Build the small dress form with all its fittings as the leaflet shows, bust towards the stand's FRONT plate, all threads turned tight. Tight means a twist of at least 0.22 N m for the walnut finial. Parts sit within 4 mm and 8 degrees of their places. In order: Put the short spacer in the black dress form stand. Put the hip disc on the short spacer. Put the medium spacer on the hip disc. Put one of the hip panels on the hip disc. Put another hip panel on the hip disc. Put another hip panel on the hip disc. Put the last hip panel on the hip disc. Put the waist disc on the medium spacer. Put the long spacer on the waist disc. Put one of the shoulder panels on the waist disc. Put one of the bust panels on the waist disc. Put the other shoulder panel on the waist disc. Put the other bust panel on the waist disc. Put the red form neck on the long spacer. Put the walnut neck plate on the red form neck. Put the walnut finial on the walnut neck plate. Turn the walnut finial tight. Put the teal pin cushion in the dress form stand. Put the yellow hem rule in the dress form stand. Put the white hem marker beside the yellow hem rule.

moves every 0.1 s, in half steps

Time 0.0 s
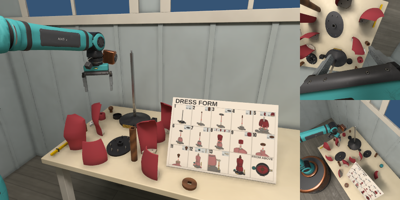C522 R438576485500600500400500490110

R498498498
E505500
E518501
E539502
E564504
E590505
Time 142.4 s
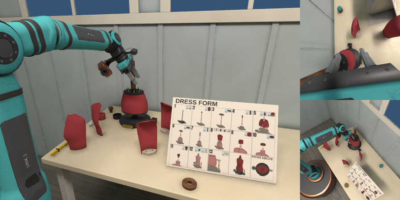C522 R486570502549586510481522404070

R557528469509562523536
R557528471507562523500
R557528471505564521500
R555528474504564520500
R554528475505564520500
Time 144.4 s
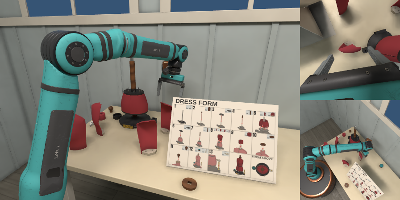C522 R525592493480598490410486540106

R506502499499512504500
hold
R499500498500504500500
hold
hold
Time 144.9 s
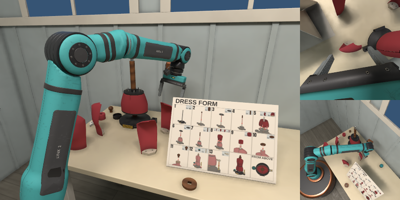C522 R526592493478597491412484546106

hold
R494514496
R490532495
R485546494500502500500
R485548494
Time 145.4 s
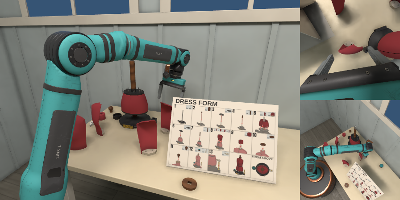C522 R525597493478597491413484546106

R488538496
R492526494
R494514496
R497506497
hold
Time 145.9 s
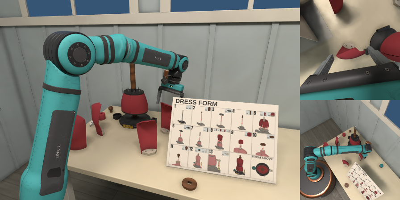C522 R524603492478597491413484547106

hold
R497498499500500500471
hold
hold
hold
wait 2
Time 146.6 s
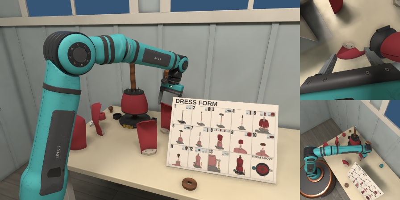C522 R523603493478597491413484547086

R497478499
R496458501
R492426513502502499500
R484404529504504499500
R476386546504508499500
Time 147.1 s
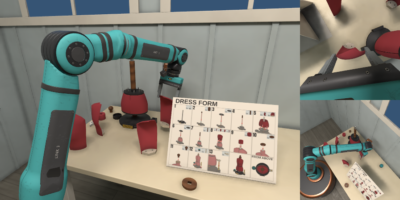C522 R522592496478597493414484548086

R468376560505510496500
R461372569505510496500
R454374574505512496500
R445378577506510498500
R439386580505510496500
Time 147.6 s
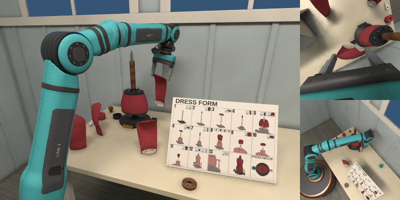C522 R513566511480598497417485554086

R432392583
R424402584502504499500
R418416579499502502500
R413434571495502505500
R417452556493504506500
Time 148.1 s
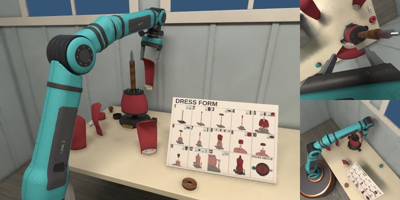C522 R498549527480598497418485556086

R426468543494504506500
R450486525496502506500
R470502512
R490510502499500503500
R496508500
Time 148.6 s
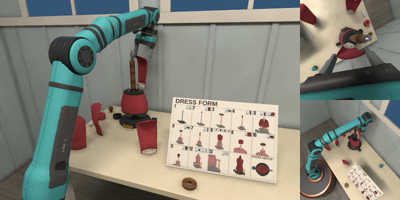C522 R490547532477597494420484557086

hold
hold
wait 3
R496498496
R493500495
R489500492
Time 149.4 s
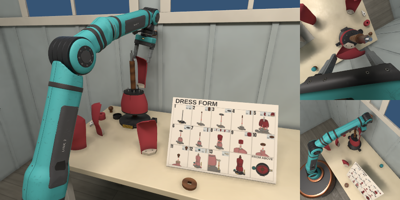C522 R489548532477597494420484558086

R489500492
R488502493500502500500
R490504494
R491506496
R494506496
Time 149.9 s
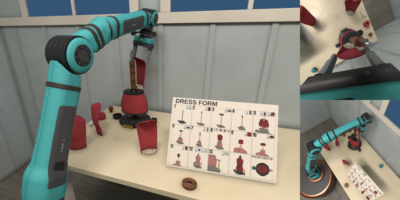C522 R487550531477597494420484558086

R496508497
R498508496
R498510496
R498510496
R496510497
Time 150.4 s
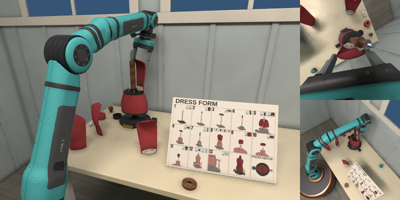C522 R487552531477597494420484558086

R499508498
R499506498
hold
hold
hold
R496496497502500499510
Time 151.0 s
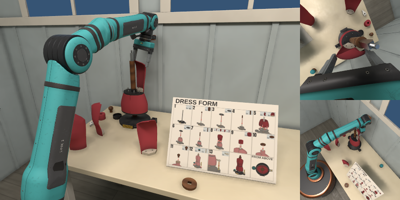C522 R487554531477597495420484558086

hold
hold
R498498496500500500500
hold
hold
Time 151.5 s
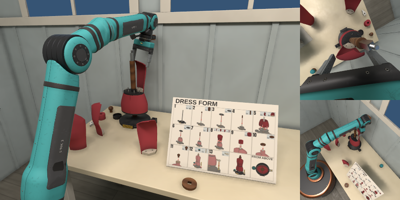C522 R487554531477597495420484558096

hold
hold
R502476499
R504456500
R500448500500502496500
R483458497502504490500
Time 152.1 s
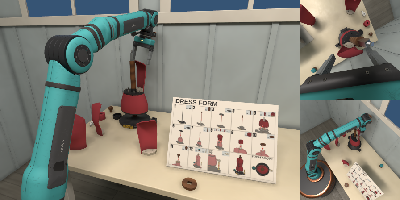C522 R488549531477597495420484558096

R449474492504506480500
R418486484506508472500
R391498470507506465500
R380512459508504464500
R380530445508500467500
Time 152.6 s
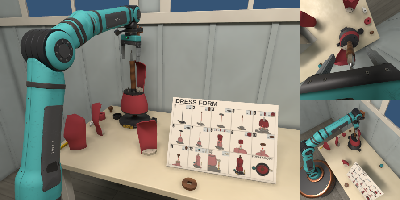C522 R472547528496600499421498561096

R385546437509498471509
R392564435507498475500
R399576436506496481500
R405588439503498486500
R409594439501496489500
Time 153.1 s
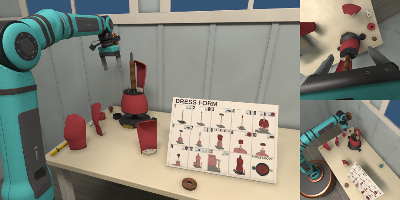C522 R450561515514599503421509560105

R414598437499498490500
R417598437500496492500
R423594439500498494500
R431586445502496493500
R442576451
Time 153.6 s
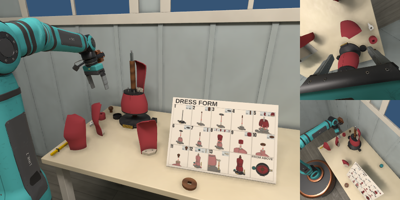C522 R433581503520598504420514559105

R453562461501498496500
R466546472502498498500
R477530482
R488518488
R493508493
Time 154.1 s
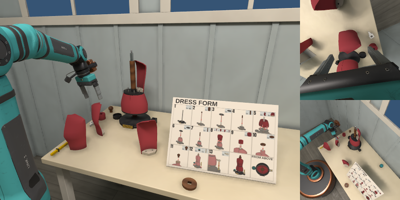C522 R426591497523597505420516558105

hold
hold
R500498498
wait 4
R502498498
hold
hold
hold
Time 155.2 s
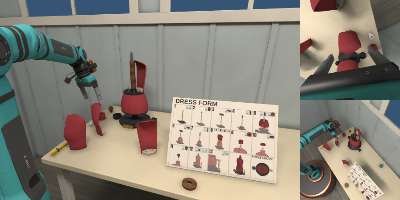C522 R425592497522597505420516558105

R504516499
R508532501500502500500
R512548500
R512550502
R510542500
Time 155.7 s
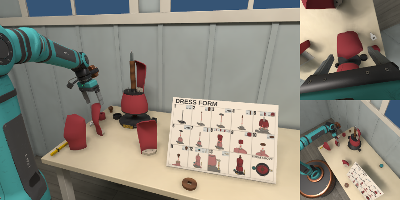C522 R427600497522597505420516558105

R508528501
R504514499
R502506498
hold
R500500498
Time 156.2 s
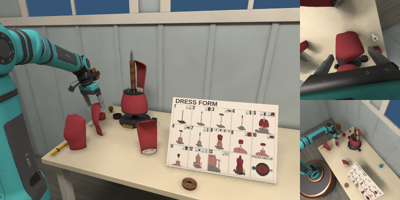C522 R428603498523597505420516558105

R500498498500500500471
hold
hold
hold
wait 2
R500482498
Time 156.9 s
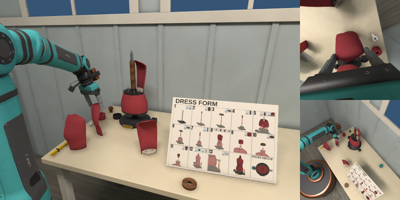C522 R428603498523597505420516558085

R502466500
R510446509
R521432519
R534412535
R544394545
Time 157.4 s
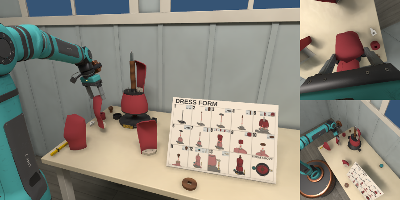C522 R432591501522597505420515558085

R550380552
R555376558500498500500
R559378561
R564380564
R572388567
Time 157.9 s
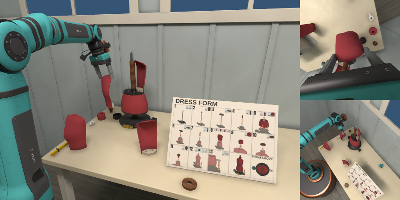C522 R444566514522598505420515558085

R579396570
R581408567
R578420562
R568434551
R556448541502500498500
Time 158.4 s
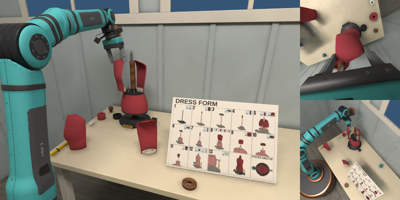C522 R460548527522598504420515557085

R537474526
R518496513
R505506503
R498506498
R498502498
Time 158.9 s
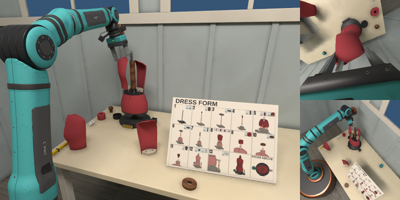C522 R463548530522597505420516558085

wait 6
R497496496
R495496497
hold
hold
hold
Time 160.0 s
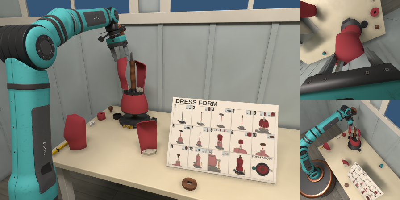C522 R463548530522597505420516558085

hold
R502498498
R504500499
R508502501500498498500
R510504502
R508504501
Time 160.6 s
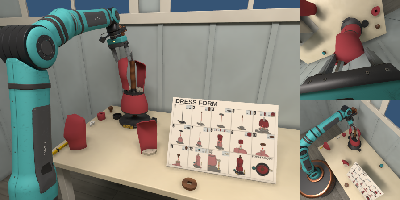C522 R465549531523597505419516557085

R506508499
R502508498502500500500
R500510498
R498510498
R498510498
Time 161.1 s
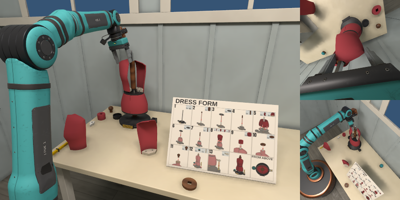C522 R465551531523597506419516557085

R498512498
R498512498
R498508498
hold
R500498498
hold
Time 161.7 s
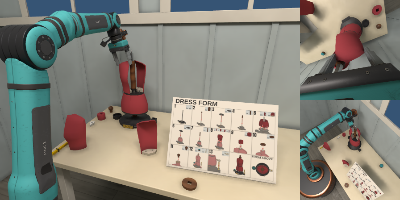C522 R465554531523597506419516557085

hold
hold
R497498496500500500510
hold
hold
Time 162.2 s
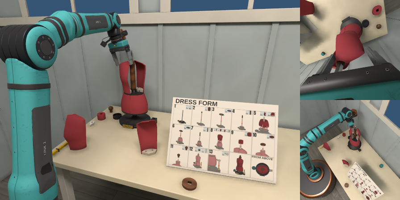C522 R465554531523597505419516557095

hold
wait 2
R494476497
R489458493
R490454483500498498500
R496472468496494499500
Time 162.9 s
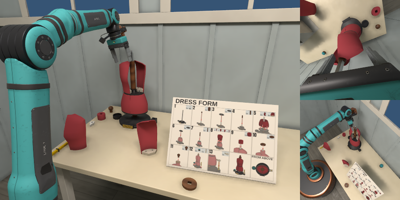C522 R464549529523597505419516556095

R506500439492486499500
R514522411488480500500
R523540383484476500500
R530548370482474501500
R535556366482474501500
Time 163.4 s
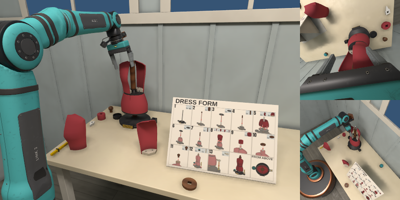C522 R469555509523597499412521542095

R540562365482476502510
R542564368482478500500
R545566370484480500500
R548568373484482500500
R551572375486484502500
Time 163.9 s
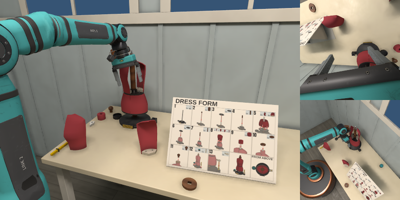C522 R478569482523597491406524524105

R552574377486486502500
R551574381485488501500
R548570387485488501500
R546564397485490501500
R541556411487490501500
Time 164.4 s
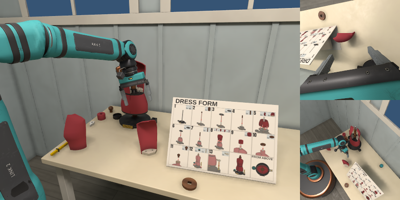C522 R489585459522596484404525513105

R533546426492492501500
R525534446494494501500
R516522461
R509512478497498499500
R504506487
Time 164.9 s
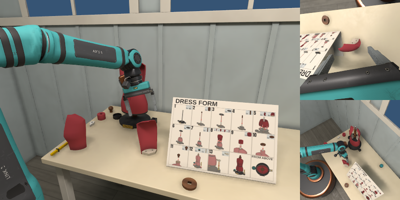C522 R493591449522596481403524509105

hold
hold
hold
R502514495
R507532492
R512546487
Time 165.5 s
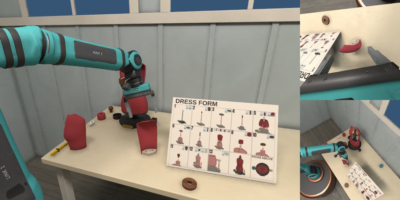C522 R494594449523596481403525509105

R512548487
R508538489
R505526493
R502514495
R500508496
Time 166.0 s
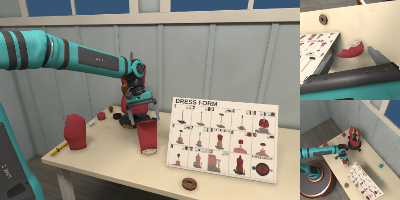C522 R496602447523596481403525509105

hold
hold
hold
R499498498500500500471
hold
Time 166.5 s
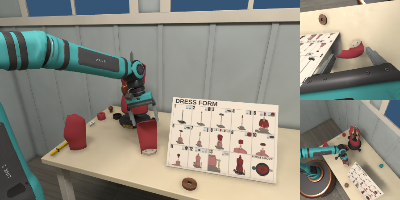C522 R496602447523596481403525509087

hold
R499498498
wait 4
R500498500
hold
hold
R500480500
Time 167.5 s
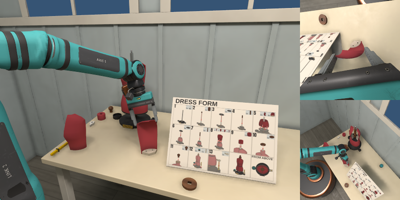C522 R496602447523595481403525509086

R500458504
R506430524502498499500
R509412549504498498500
R517398577505496497500
R520392597505496497500
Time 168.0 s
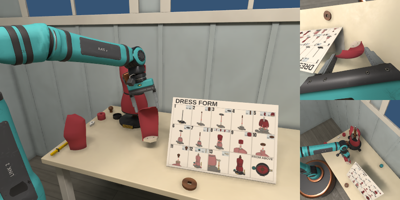C522 R498587456523596483404525508086

R525388607507496497500
R528390614507496497500
R530390615507496497500
R531394617507496495500
R534396617507496496500
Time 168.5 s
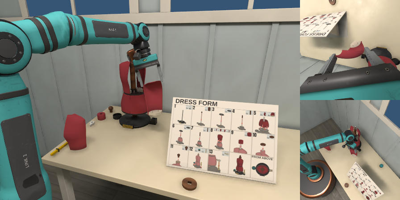C522 R504564480526596488404526506086

R534400621507496496500
R538404624508494498500
R538410629507494496500
R533416634513492493500
R524424640516492491500
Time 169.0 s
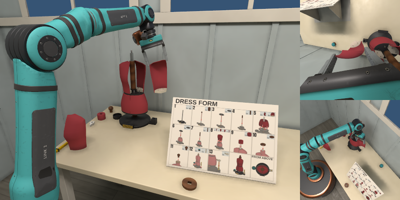C522 R512546507528596495404529504086

R504434645519490491500
R480444647517492492500
R448458640514492494500
R419470628512494496500
R389486603514496495500
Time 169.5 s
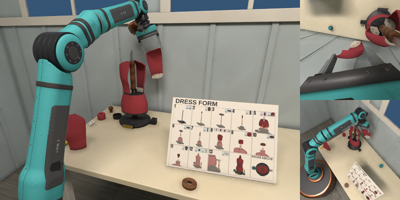C522 R504536537533594506405533502086

R368502577515498495500
R353518543510502499500
R349528516499504504500
R369534493482510511500
R394532480465514516500
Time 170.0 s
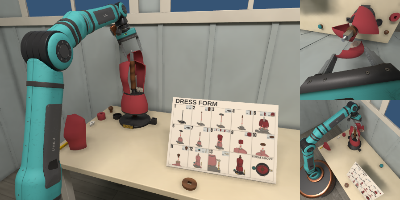C522 R476541544532595505405531505086

R424524478459516517500
R448518479462514513500
R468518484473510510500
R482518488483506505500
R493516492
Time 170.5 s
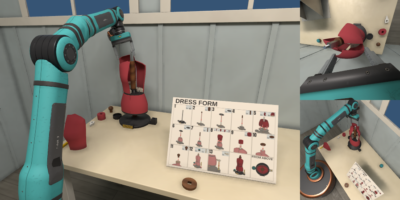C522 R467546541523596482403525506086

R498510495
hold
hold
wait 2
R498498496
R501500493
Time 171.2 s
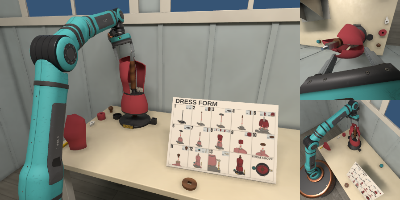C522 R467547541523595481403525506086

R501502488500502500500
R504502485
R502502486
R503504487502502499500
R501506493
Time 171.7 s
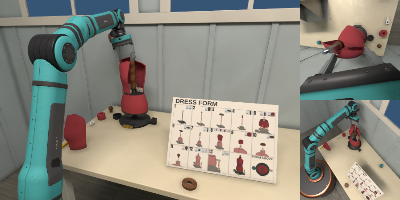C522 R468548539523595481403525508086

R500508496
R499510498
R497510499
R499510498
hold
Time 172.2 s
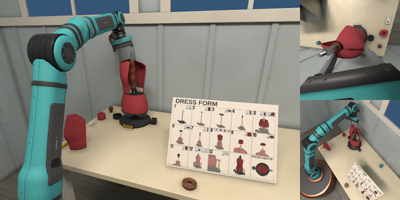C522 R468551538523595481403525508086

R498500496
hold
hold
hold
R499498498500500500510
hold
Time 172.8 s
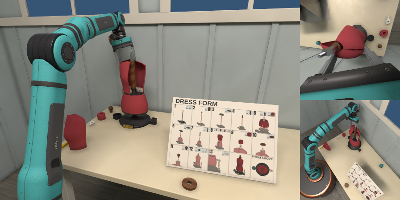C522 R468551538523596481403525508088

hold
R496496497
R496496497
hold
hold
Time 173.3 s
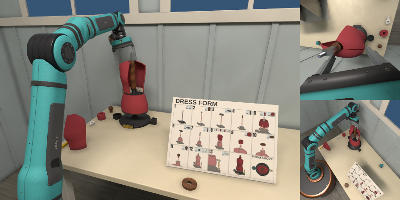C522 R468551538523596481403525508096

R494476501
R485456505
R470452508504498500500
R454466507507494501500
R425490496513488505500
